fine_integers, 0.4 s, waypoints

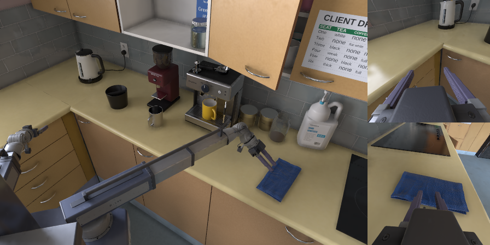R 191 -995 959, -59 -55 -59, -70 71 3, 32. L 680 170 991, 89 0 -46, 0 -100 0, 80. Camera -498 -420 1906, 75 -15 -65, -20 -98 0
19089,-99488,95948,8597,-20524,3959,3244,67980,17036,99087,-26808,36,-16340,8000

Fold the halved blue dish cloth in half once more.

12856,-91649,95561,7302,-21199,3672,3244,67984,17030,99077,-26802,39,-16350,8000
